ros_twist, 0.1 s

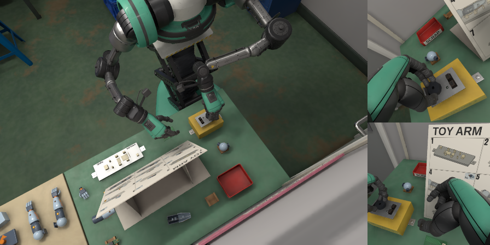R 404 -260 153, 1 65 -76, 100 -1 0, 26, tips 15 18 124, 15 75 125, 6 43 74, -10 40 66, -21 39 60. L 412 -90 101, 0 0 -100, -100 1 0, 21, tips 14 -26 124, 25 -62 126, 7 -61 125, -10 -41 57, -22 -41 52. Base. Camera 789 -367 1070, -38 15 -91, 49 87 -6

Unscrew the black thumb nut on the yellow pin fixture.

right_twist: {linear: {x: 0.000, y: 0.000, z: 0.000}, angular: {x: 0.00, y: 0.00, z: 0.00}}
right_gripper: {position: 0.026}
right_thumb: {thumb_x: 0.000, thumb_y: 0.000, thumb_z: 0.000}
right_index: {index_x: 0.000, index_y: 0.000, index_z: 0.000}
right_middle: {middle_x: 0.000, middle_y: 0.000, middle_z: 0.000}
right_ring: {ring_x: 0.000, ring_y: 0.000, ring_z: 0.000}
right_little: {little_x: 0.000, little_y: 0.000, little_z: 0.000}
left_twist: {linear: {x: -0.001, y: -0.004, z: 0.010}, angular: {x: 0.01, y: 0.05, z: 1.14}}
left_gripper: {position: 0.007}
left_thumb: {thumb_x: -0.020, thumb_y: 0.061, thumb_z: 0.010}
left_index: {index_x: 0.000, index_y: -0.039, index_z: 0.010}
left_middle: {middle_x: -0.010, middle_y: -0.040, middle_z: 0.010}
left_ring: {ring_x: 0.003, ring_y: 0.011, ring_z: 0.000}
left_little: {little_x: 0.000, little_y: 0.000, little_z: 0.000}
cmd_vel: {linear: {x: 0.000, y: 0.000}, angular: {z: 0.00}}
